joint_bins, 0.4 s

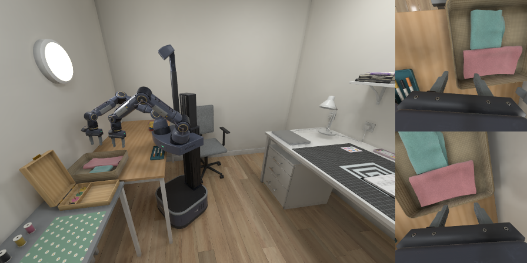R joints 29 51 42 76 -57 70 -20, 583 -276 948, 7 -1 -100, 70 -71 6, 61. L joints -33 55 9 82 -31 55 104, 465 -103 947, 9 -2 -100, 70 -71 8, 61. Torso joints 549. Base. Camera 704 1102 1490, -61 -69 -39, -74 67 -3

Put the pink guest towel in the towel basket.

164 79 137 204 140 95 161 160 139 98 134 170 115 118 114 160 128 128 128 128
